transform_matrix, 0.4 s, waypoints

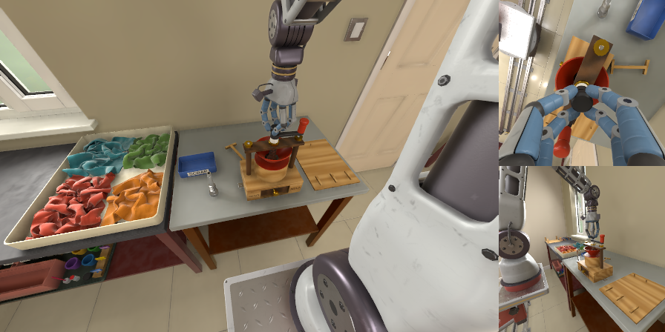R 730 -3 274, 0 0 -100, 91 41 0, 11, tips 19 -13 146, 18 13 146, -18 10 145, -18 -10 146. Camera 304 173 583, 67 -14 -73, -21 -98 0
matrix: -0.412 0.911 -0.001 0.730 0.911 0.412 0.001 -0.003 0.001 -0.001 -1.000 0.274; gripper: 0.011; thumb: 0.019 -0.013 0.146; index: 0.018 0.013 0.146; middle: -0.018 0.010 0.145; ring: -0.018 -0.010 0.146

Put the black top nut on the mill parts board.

matrix: -0.975 0.222 -0.008 0.729 0.223 0.975 -0.003 -0.001 0.007 -0.005 -1.000 0.275; gripper: 0.000; thumb: 0.018 -0.003 0.142; index: 0.018 -0.002 0.140; middle: -0.018 -0.004 0.139; ring: -0.018 0.003 0.140
